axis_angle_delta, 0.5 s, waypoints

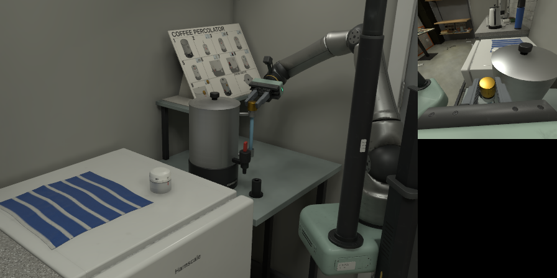R 407 292 290, -67 65 -35, 69 72 0, 31. Base. Camera -1017 660 686, 93 -14 -34, -15 -99 1

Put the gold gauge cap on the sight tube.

position: -0.1 0.0 -0.4; rotation: 0.02 -0.01 -1.00 9.0; gripper: 0.0
base: 0.0 0.0 0.0
